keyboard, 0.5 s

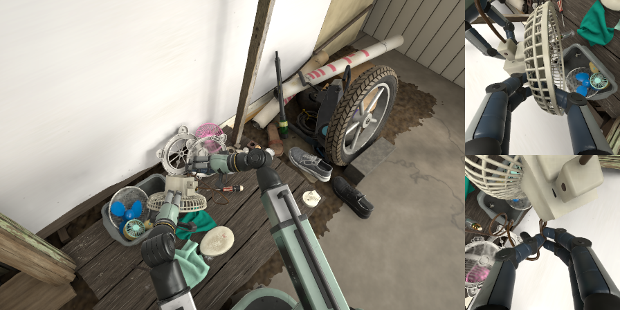R -67 848 517, -84 52 15, -54 -84 -11, 0, tips 0 -5 145, 12 8 146, -12 8 146. L -121 830 384, -3 62 78, -28 75 -60, 0, tips 0 -4 139, 12 -21 148, -12 -14 145. Camera 1340, 7 82 56, 100 -8 0

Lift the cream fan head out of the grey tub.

R> s1 thumb 0 -4 4 index 0 4 3 middle 0 4 3
